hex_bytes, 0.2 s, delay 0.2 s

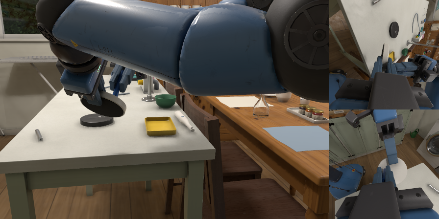R -101 108 619, -21 54 -82, -98 -16 15, 11. L -141 124 575, -3 65 76, 22 -74 64, 15. Camera 266, 0 26 97, 100 0 0

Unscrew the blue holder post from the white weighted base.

8007FE7EC91A801406FFE800800800800800800FFF
